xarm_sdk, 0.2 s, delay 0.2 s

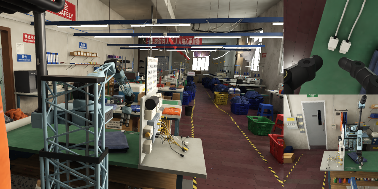R 887 3 99, -2 21 -98, -97 -25 -3, 27, tips 0 -26 176, 30 125 157, 0 24 178, -30 125 157. Base. Camera -1034 -521 702, 97 18 -15, 18 -98 3
arm.set_servo_cartesian([887.2, 3.1, 99.1, -178.1, 12.2, -75.2])
arm.set_gripper_position(152)
arm.move_thumb(0.0, -26.4, 176.1)
arm.move_index(30.3, 124.7, 157.0)
arm.move_middle(0.0, 24.2, 178.2)
arm.move_ring(-30.3, 124.7, 157.0)
base.move(0.0, 0.0, 0.0)

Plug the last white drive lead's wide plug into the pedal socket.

arm.set_servo_cartesian([883.2, 1.8, 60.1, -177.0, 14.7, -74.4])
arm.move_thumb(0.0, -26.5, 176.1)
arm.move_index(30.3, 124.7, 156.9)
arm.move_middle(0.0, 24.3, 178.2)
arm.move_ring(-30.3, 124.0, 156.8)
base.move(0.1, 0.0, 0.0)
